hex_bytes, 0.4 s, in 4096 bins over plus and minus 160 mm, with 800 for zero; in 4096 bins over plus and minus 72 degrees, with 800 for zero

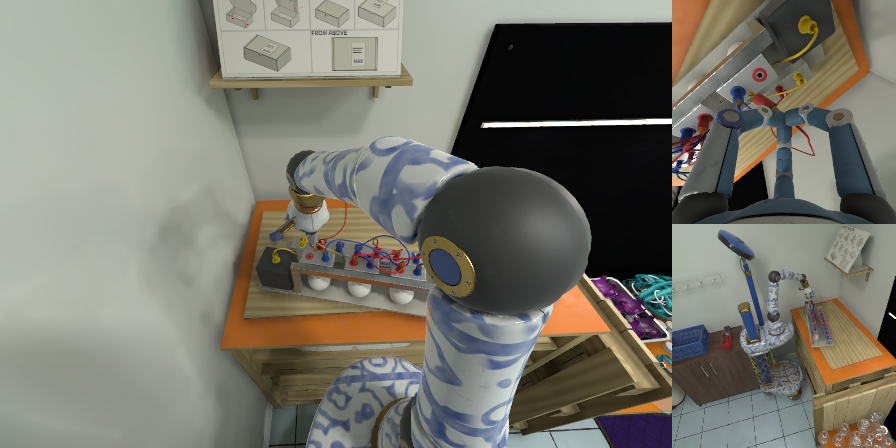R -70 499 462, -10 94 34, -27 -35 90, 0, tips 0 -5 134, 7 4 135, -6 4 135. Base. Head -3 46. Camera 1597, 0 72 70, 100 0 0

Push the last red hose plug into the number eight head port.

8097F1807800800800FF5800800800800800800800800800800800800800800
